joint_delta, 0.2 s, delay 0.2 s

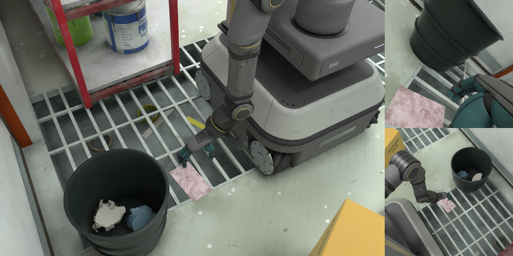R joints 78 74 0 108 25 -39 1, 108 -381 86, 0 0 -100, -24 -97 0, 64, tips 13 3 105, 18 79 105, 4 80 105. Torso joints 27. Camera 621 -679 939, -56 31 -77, 48 88 0

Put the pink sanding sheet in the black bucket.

R539561490426319512501480t500509500i500489500m500488500
